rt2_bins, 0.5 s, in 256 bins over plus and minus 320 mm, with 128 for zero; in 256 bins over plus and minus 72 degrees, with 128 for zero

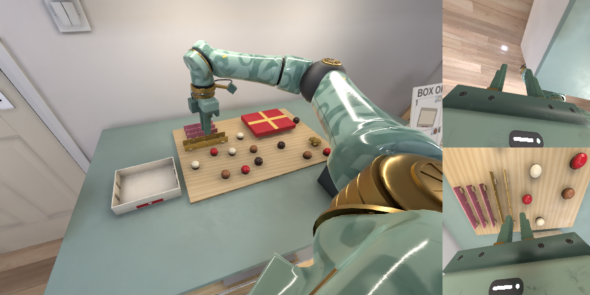R 550 -365 902, 0 1 -100, -94 34 0, 16. L 550 201 899, 0 -1 -100, -45 -89 1, 38. Base. Head -46 42. Camera 189 -61 1237, 51 -54 -67, -72 -69 0

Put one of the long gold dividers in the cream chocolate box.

0 132 125 121 128 128 119 218 128 128 128 128 128 128 167 128 128 128 128 128
